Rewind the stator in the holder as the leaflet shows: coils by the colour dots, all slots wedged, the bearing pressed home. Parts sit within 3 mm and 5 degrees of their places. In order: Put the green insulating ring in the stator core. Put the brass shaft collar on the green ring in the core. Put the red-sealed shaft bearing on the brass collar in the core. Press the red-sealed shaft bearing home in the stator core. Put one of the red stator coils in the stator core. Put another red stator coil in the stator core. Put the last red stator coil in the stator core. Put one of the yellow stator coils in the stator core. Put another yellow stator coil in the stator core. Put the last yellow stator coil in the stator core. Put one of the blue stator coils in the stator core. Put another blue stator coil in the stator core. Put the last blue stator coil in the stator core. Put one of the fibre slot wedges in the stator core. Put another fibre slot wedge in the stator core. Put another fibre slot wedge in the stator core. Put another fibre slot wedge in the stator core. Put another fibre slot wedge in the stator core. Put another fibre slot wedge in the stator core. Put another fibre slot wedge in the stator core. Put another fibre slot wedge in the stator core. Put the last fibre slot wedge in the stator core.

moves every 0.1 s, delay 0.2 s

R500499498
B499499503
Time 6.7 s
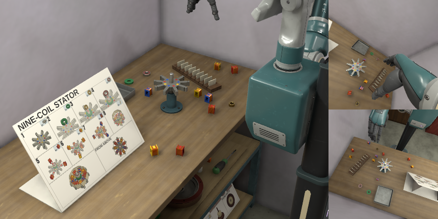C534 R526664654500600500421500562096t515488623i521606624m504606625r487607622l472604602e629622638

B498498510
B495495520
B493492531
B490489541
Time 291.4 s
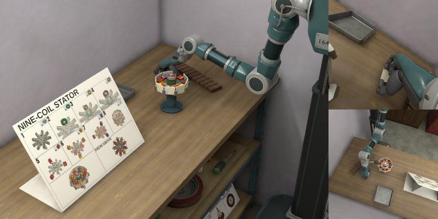C534 R493760693492599485416502554022t517521607i517571608m506545564r490542558l478541552e584725640

R504491494490500505500
R505491492489499506500
R506492491488499507500
R507491491488500508500
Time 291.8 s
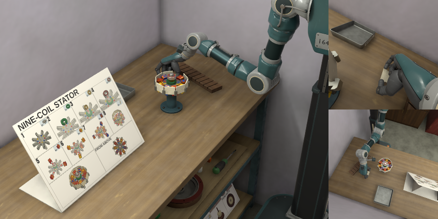C534 R494756691485595474416502554022t517521607i517571608m506545564r490542558l478541552e585725640

R507491491488500508500
R506491490488499507500
R506491491487499507500
R506491491487499507500e497500496
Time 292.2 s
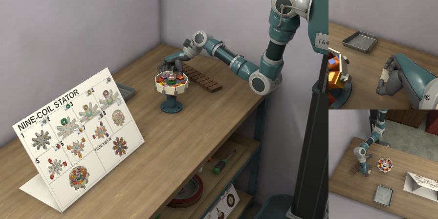C534 R496752686476587458415502553022t517521607i517571608m506545564r490542558l478541552e587726639

R506491492487499507500
R505490491488499507500
R505490492488500507500
R505490492487500507500
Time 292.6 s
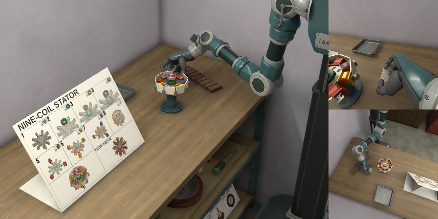C534 R498748682468575443414502551022t517521607i517571608m506545564r490542558l478541552e588726637

R506490492487499507500
R505490492487499507500
R505490492488499507500
R505490492488499506500
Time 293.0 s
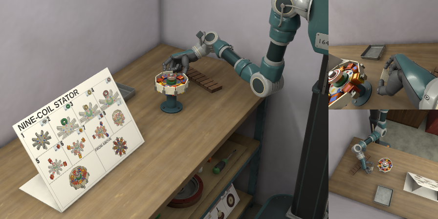C534 R499744679462562432414502551022t517521607i517571608m506545564r490542558l478541552e588726635

R505489492487499506500
R504489492487499507500
R504490492487499507500e493500493
R504490492487499507500
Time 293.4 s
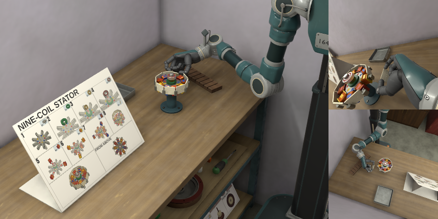C534 R501738675457543421413503549022t517521607i517571608m506545564r490542558l478541552e587727633

R504490492487499507500
R505490492488500506500
R505490491488500506500
R504490491487499507500
